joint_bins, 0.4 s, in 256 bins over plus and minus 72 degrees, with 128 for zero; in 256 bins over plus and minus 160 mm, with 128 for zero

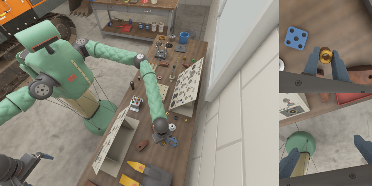R joints 27 103 -7 120 -69 102 -152, 507 -579 360, 0 0 -100, 0 -100 0, 110. L joints 90 6 -93 63 87 -72 16, 966 -182 102, 20 -17 -96, -67 -74 -1, 24. Torso joints 649. Base. Camera 968 -386 984, -30 48 -83, 90 42 -8

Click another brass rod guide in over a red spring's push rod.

128 128 128 128 128 128 128 255 131 147 128 156 127 127 137 0 126 128 128 128
